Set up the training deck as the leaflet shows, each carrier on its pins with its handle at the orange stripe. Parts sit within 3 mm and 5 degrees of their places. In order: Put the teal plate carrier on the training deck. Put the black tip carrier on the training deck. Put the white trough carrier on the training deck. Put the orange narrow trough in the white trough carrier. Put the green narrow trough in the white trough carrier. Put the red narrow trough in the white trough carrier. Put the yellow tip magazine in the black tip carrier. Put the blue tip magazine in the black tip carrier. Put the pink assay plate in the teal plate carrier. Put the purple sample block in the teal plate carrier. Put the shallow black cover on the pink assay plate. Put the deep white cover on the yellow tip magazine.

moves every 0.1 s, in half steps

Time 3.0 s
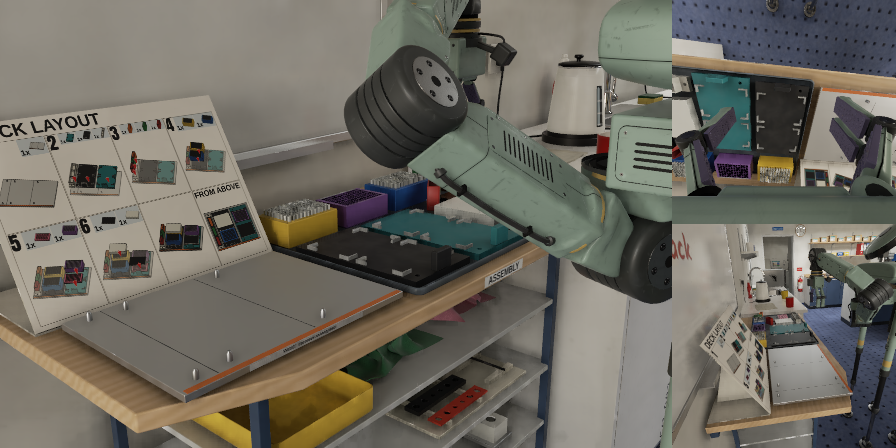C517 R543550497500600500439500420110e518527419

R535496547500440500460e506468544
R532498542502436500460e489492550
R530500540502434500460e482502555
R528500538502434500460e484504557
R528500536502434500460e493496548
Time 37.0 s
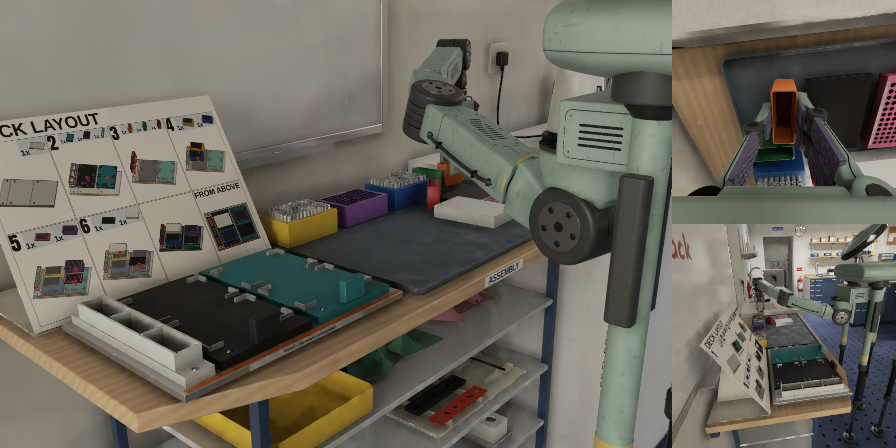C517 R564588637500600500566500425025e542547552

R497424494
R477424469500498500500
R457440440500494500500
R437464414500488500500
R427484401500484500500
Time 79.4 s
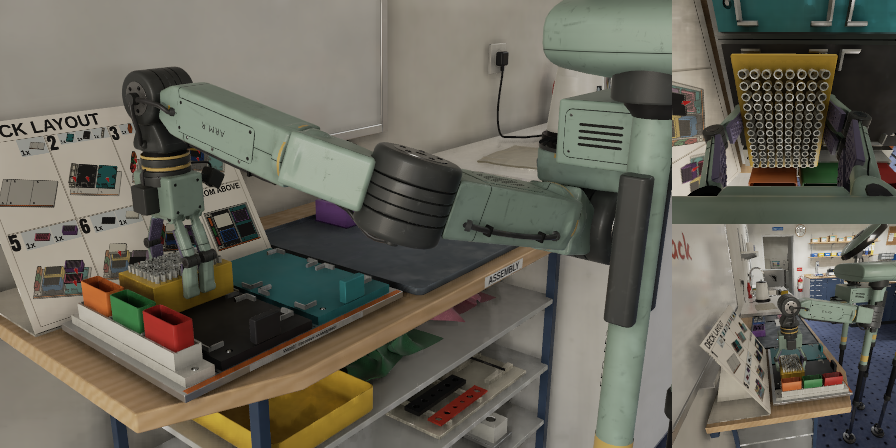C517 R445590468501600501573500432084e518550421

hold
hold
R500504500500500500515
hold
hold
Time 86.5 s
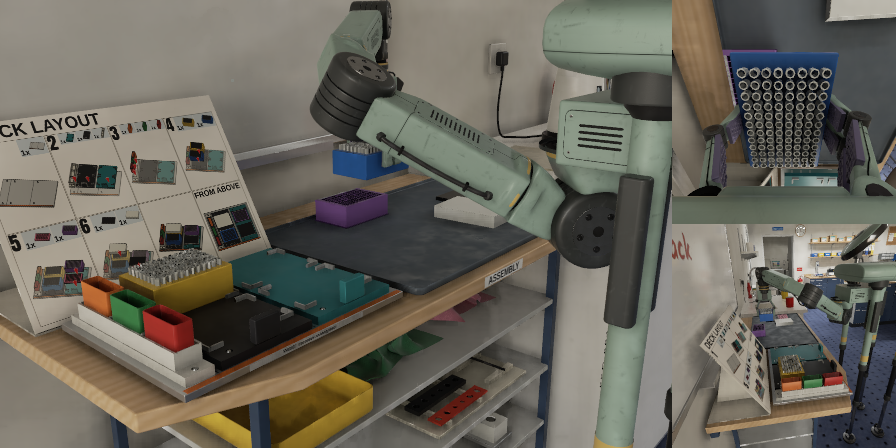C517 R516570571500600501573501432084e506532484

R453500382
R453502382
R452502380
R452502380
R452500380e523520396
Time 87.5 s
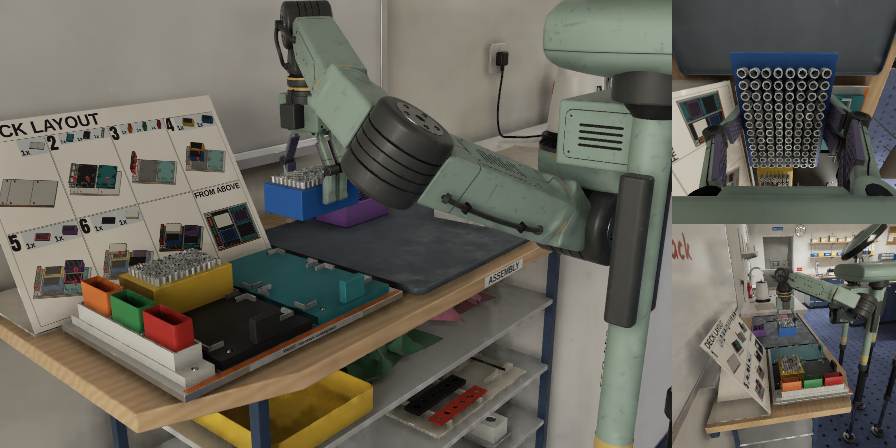C517 R490570510500600500573500432084e516540429

R452500380e561498431
R453500382e554504440
R453500382e557496447
R453500382e552496456
R455504383e541512462
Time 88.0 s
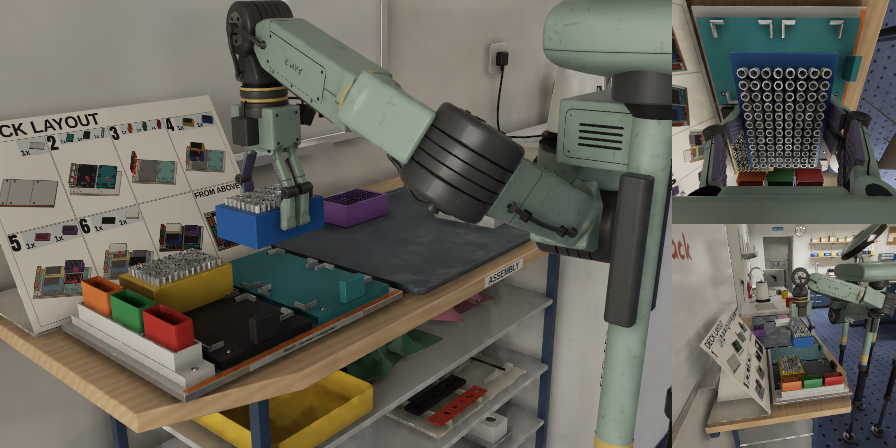C517 R475570475500600500573500432084e531540413

R455512381e540508468
R456526391e539500474
R462538404e527512476
R472548429e515526478
R482552460e510526482
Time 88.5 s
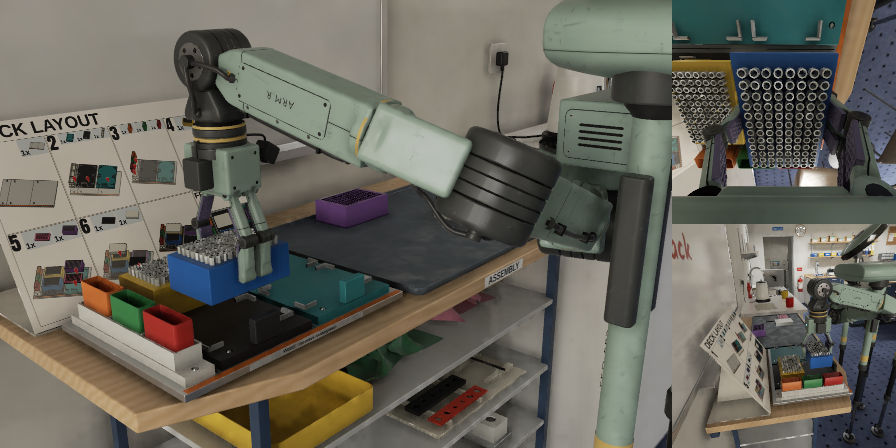C517 R466578452501600500573500432084e538544406

R491542483
R497530494
R500516500
hold
hold
hold
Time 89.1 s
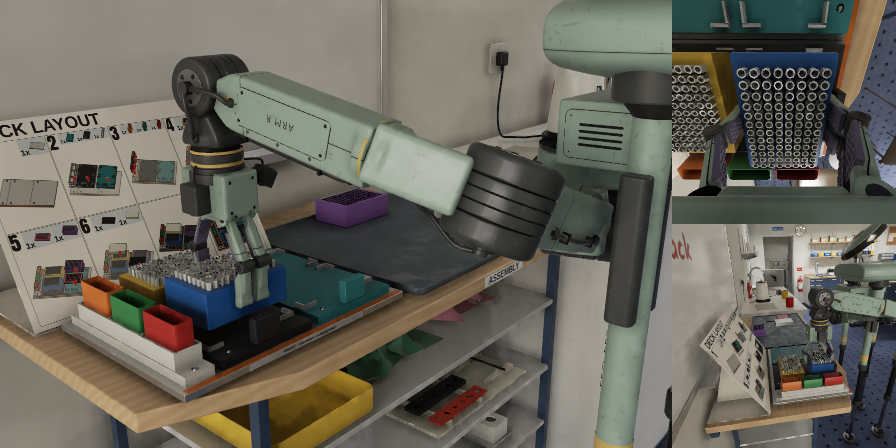C517 R465585450500600500573500432084e539547404

R498508500
R498516500
R500522500
R500520500
R500518500
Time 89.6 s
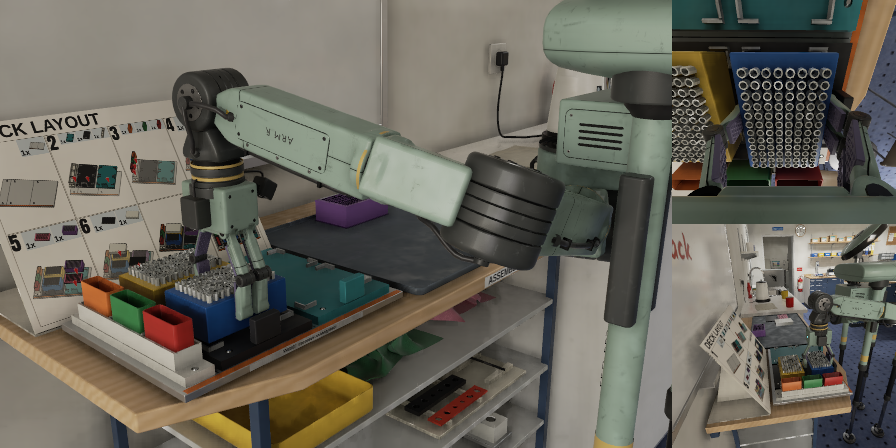C517 R464589450500600500573500432084e539549403

R500514500
R500508500
hold
hold
R500502500500500500514
R500502500500500500513
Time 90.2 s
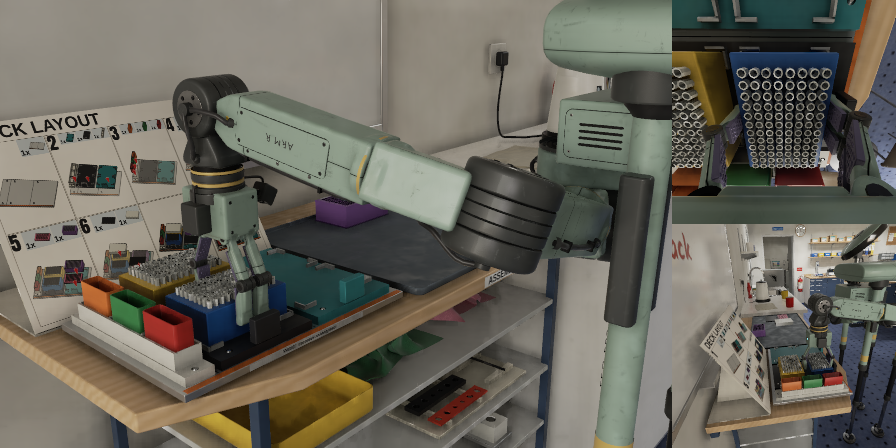C517 R465591450500600500573500432087e539550403

hold
hold
hold
hold
R500492500
R500480500
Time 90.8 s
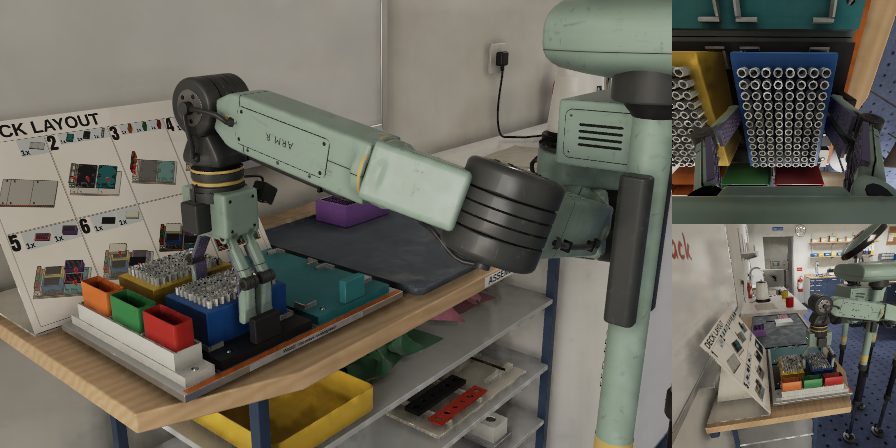C517 R464590449500600500573500432097e539550403

R502458502
R503430504
R520430527500500500506
R552454565
R574482590
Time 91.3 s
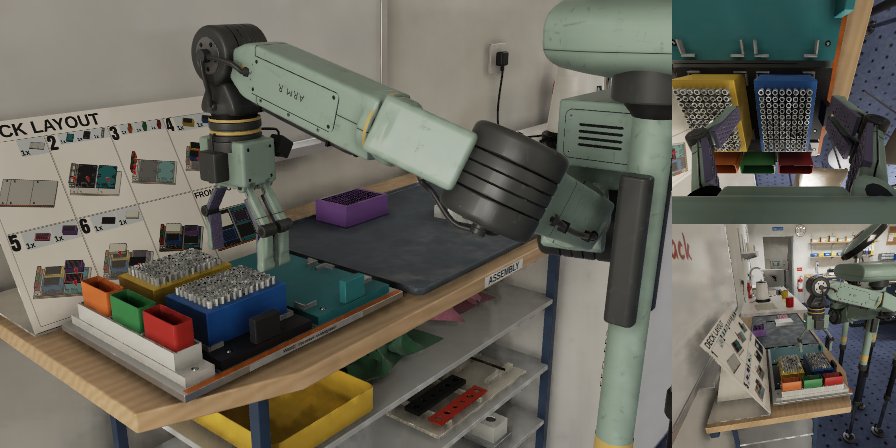C517 R472576458500600500573500432103e539543406

R581494601
R582498603
R584500605
R584500605e477492520
R582500603e467494525
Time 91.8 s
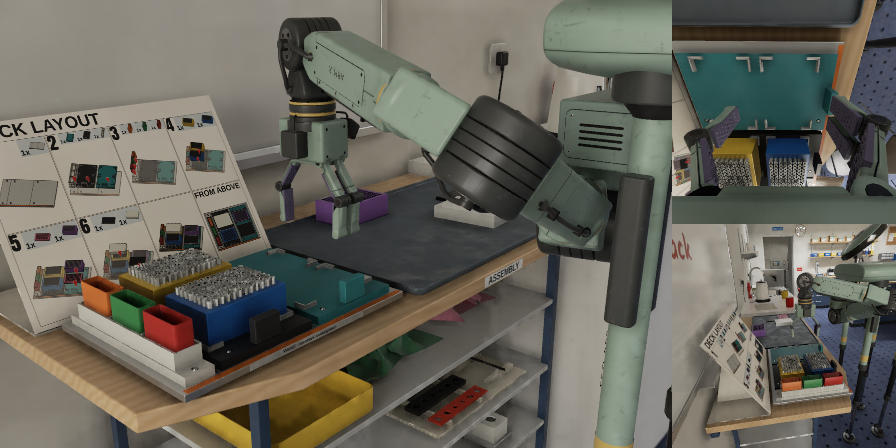C517 R494575485499600499573500432103e538538409

R582502603e454498533
R584502605e444498545
R582502605e431506556
R582502603e429502569
R582500603502500500500e425502582
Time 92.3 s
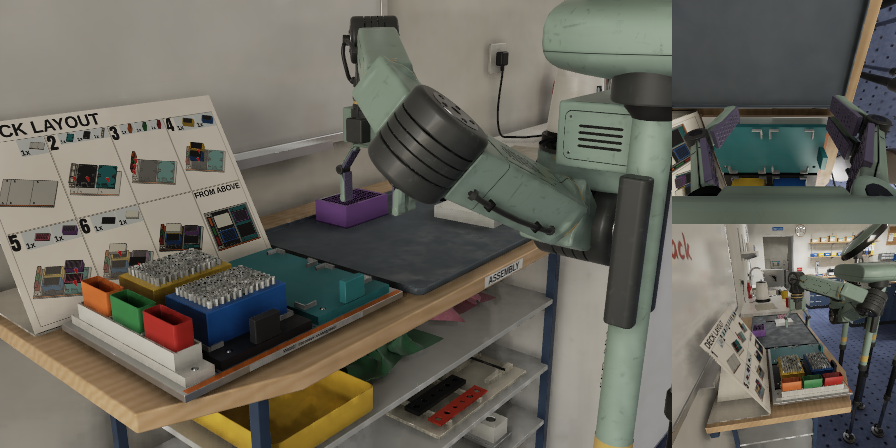C517 R516576511499600499573500432103e524537422

R582500603e438484590
R584502605e450470600
R584502603e448480615
R581500601e440502628
R582500603e442514646
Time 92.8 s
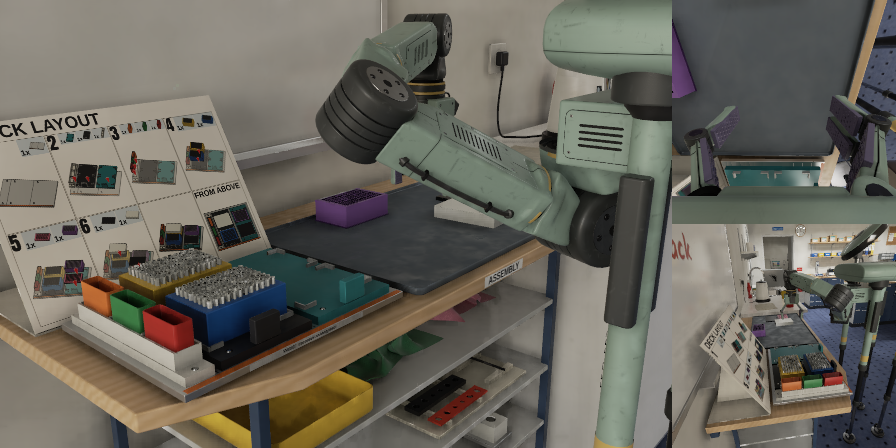C517 R538575538499600499574500432103e509533452

R582502603e463506647
R582502605e479504651
R582500605e490512653
R584500605e506508651
R582502603e524500640
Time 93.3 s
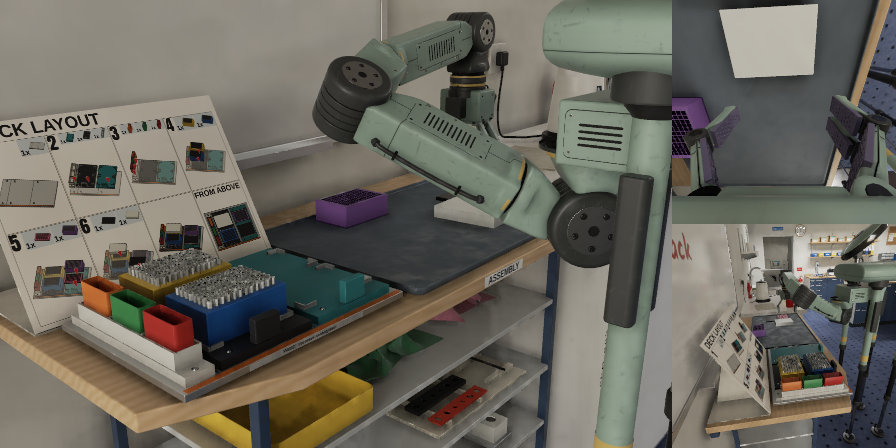C517 R561575565499600499573500432103e506534492

R581500601e534508635
R582504603e545508629
R582510605e555500617
R579520600
R574534594
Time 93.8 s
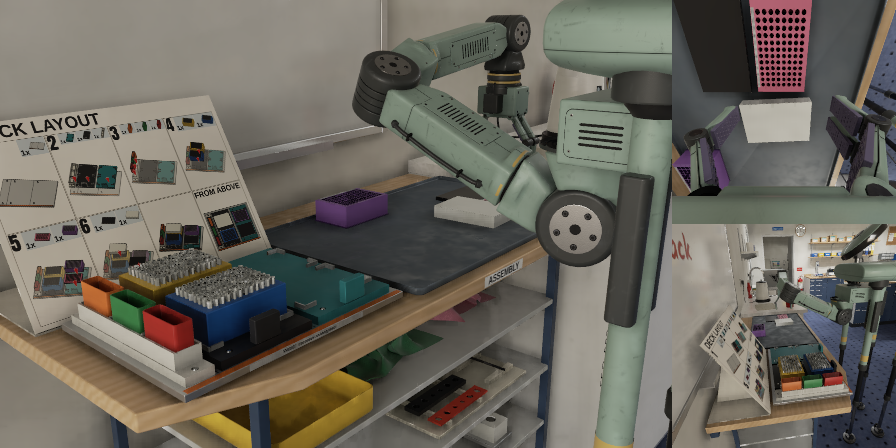C517 R582578590499600499573500432103e520534525

R560548576
R540558551
R520554527
R508542513
R503526506
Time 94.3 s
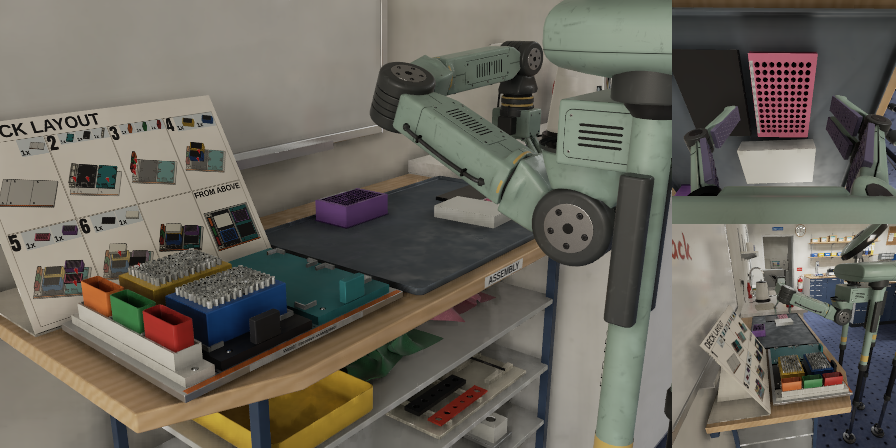C517 R590590600499600499573500432103e527539537

hold
hold
R498500500
hold
hold
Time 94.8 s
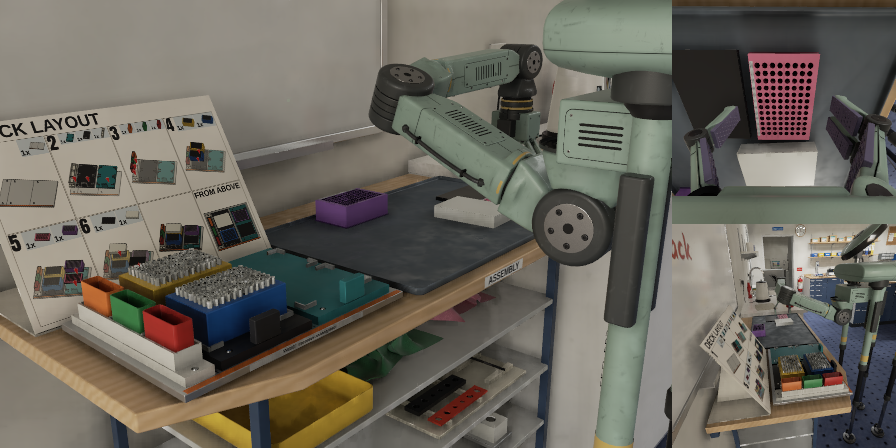C517 R590591600500600500573500432103e527539537

R500506500
R500514502500500498500
R500524502
R500528500
R500522498
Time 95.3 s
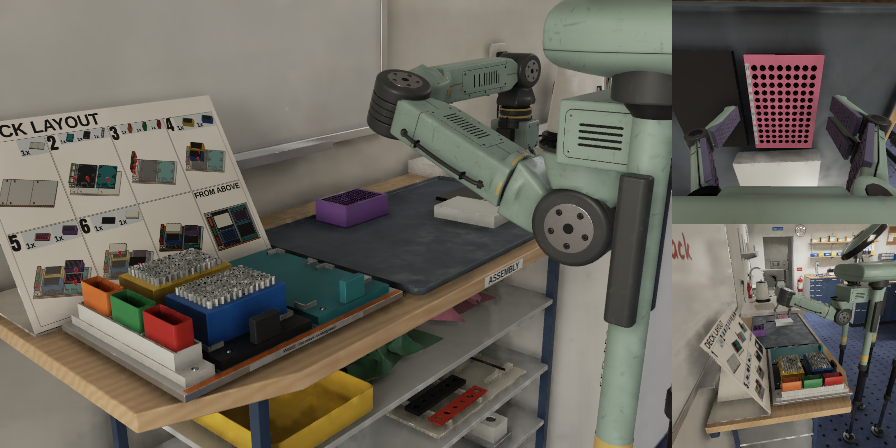C517 R590596600500600500573499432103e526542537

R500514500500500500473
R500508500
R500506500
hold
hold
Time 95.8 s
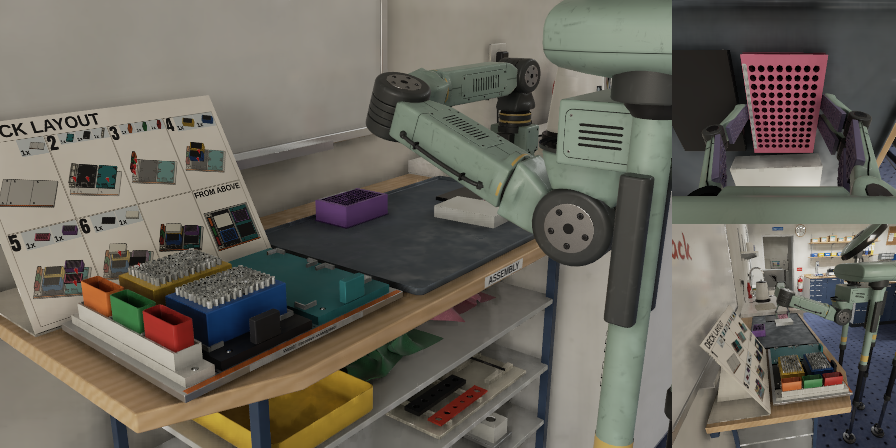C517 R590598600500600500573500432084e525543537

hold
hold
hold
R500486500500500500490
R498470498
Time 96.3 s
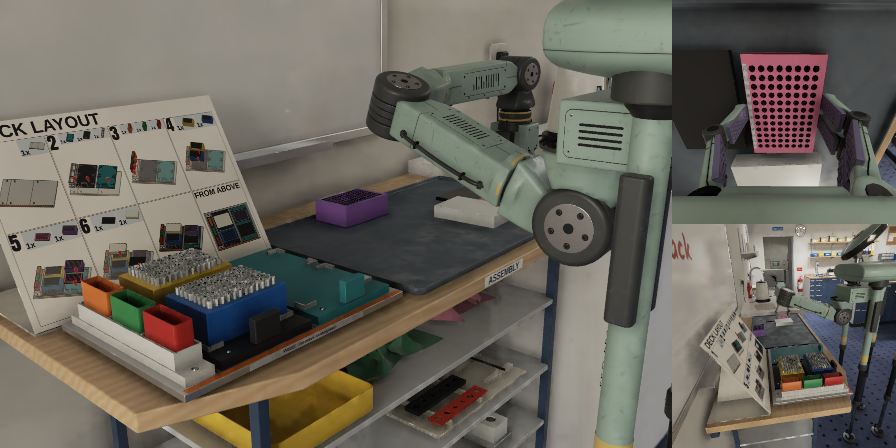C517 R590596600500600500573499432084e525542537

R492448489
R480432475
R460430449
R443438425
R430458409
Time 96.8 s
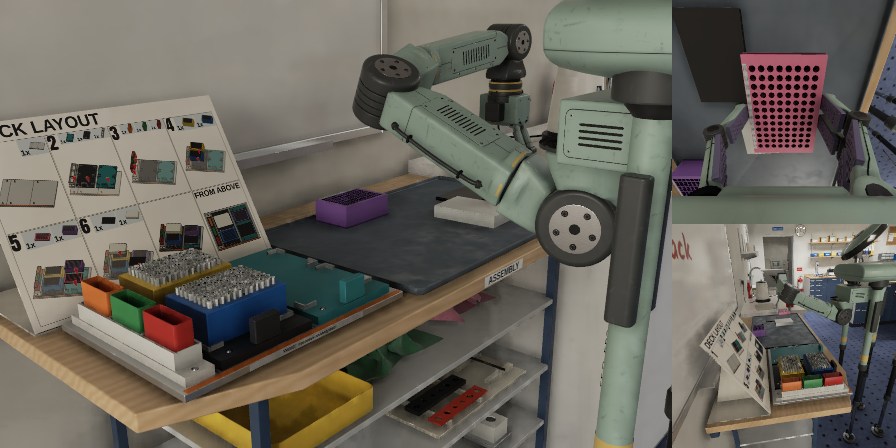C517 R580580588500600501573500432083e520535526

R423478402
R423494402
R421498398
R423500398e452534390
R423502400e459540387
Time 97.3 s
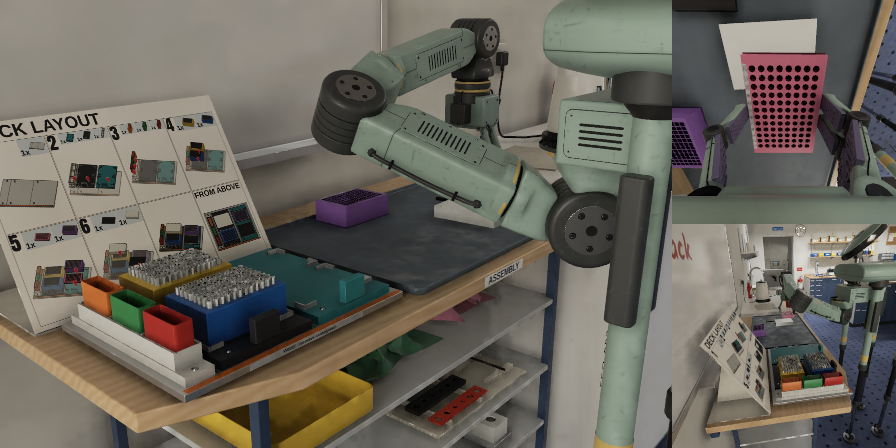C517 R559578562501600501573500432084e504539497

R421502400e471536383
R421500398e488514362
R423500398e507500351
R425500400e521500353
R423500402e536498355
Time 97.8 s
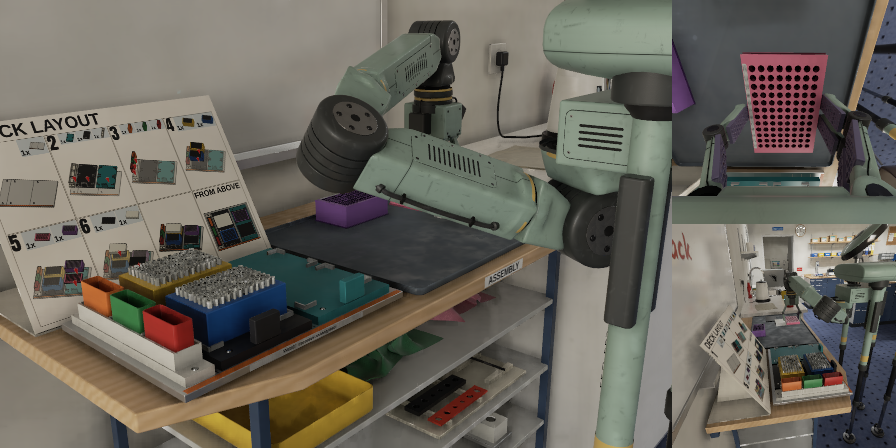C517 R540578539500600501573500432084e502544461

R421502398e546504358
R423500400e558502368
R421500398e573494374
R421500398e577496388
R421500400e577496406
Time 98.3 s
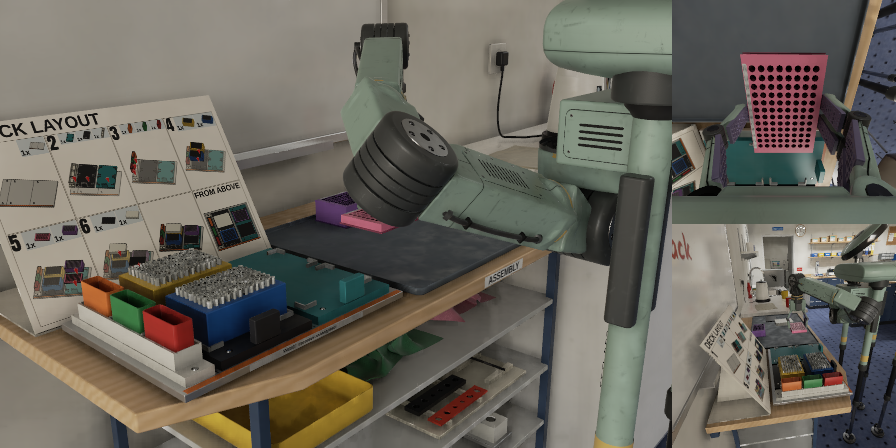C517 R519578512501600500573500432084e517544426

R421502398e583490417
R423502400e571498433
R425506404e565496448
R428510409e551504460
R440516424e538508470
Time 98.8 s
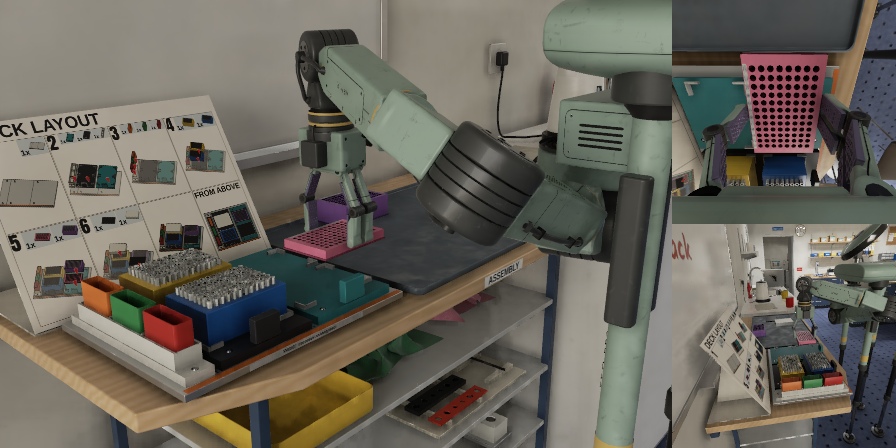C517 R499579487501600500573499432084e534544408

R455520444e534494481
R471524464e525490488
R483522480e511500492
R493514493
hold
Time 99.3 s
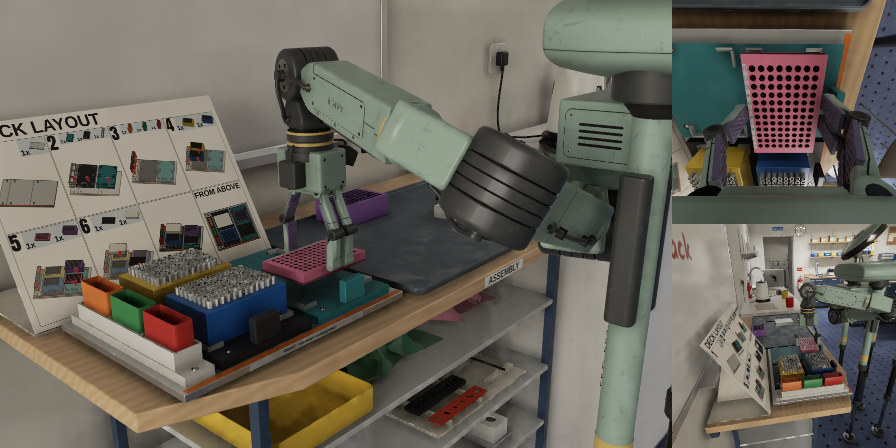C517 R491585478501600500573499432083e539544405

hold
R500512500
R500524500
R500530500
R500530500
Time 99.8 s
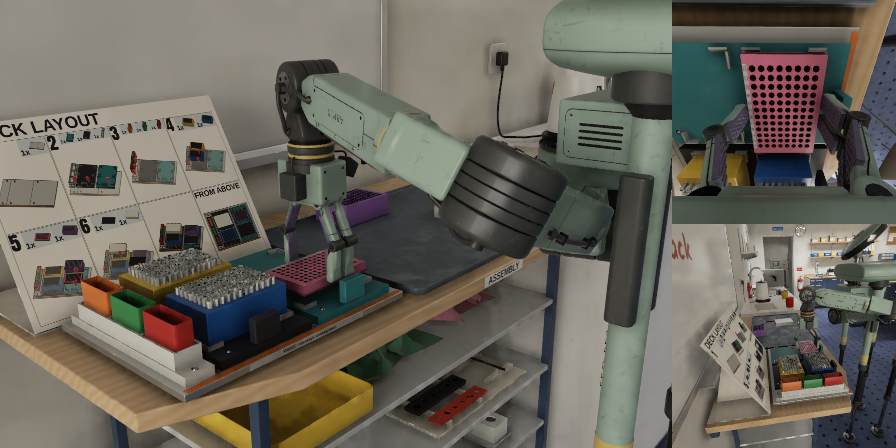C517 R491589478501600500573499432084e539546404

R500526500
R500520502500500502500
hold
R500502500
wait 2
R500502500500500500514
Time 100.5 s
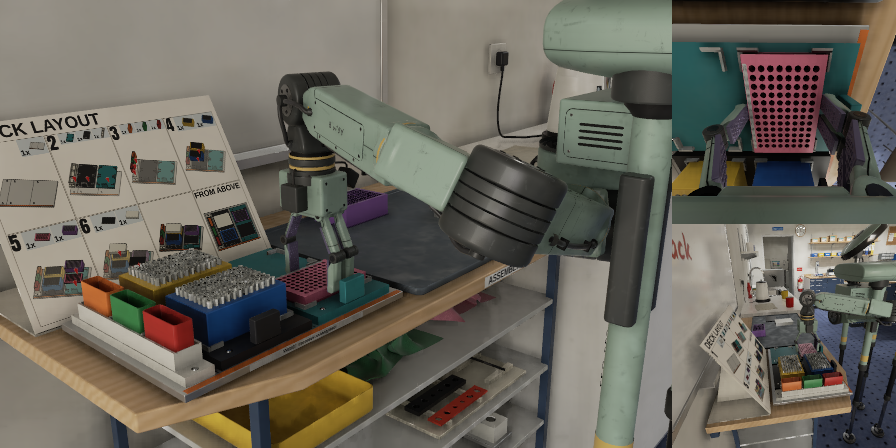C517 R492593479500600500573500432084e539548404

R500502500500500500513
hold
hold
hold
hold
R500492500
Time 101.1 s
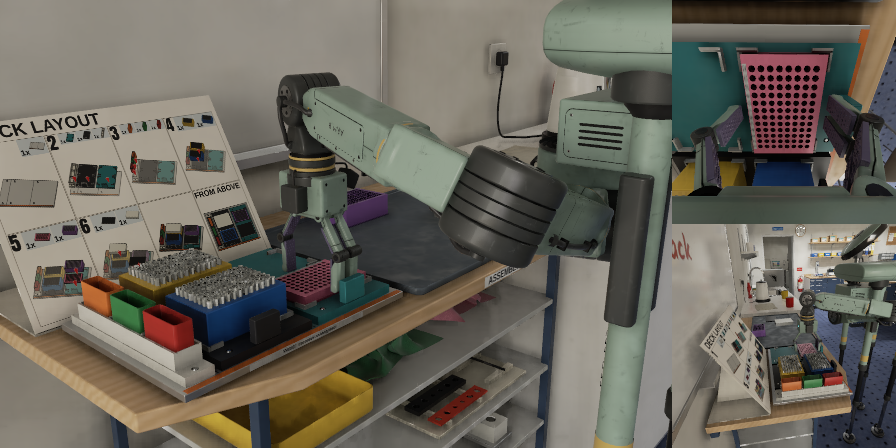C517 R492593479500600500573500432097e539549404

R500480498
R500458502
R501434510
R504438540500500500506
R508466586e457456551
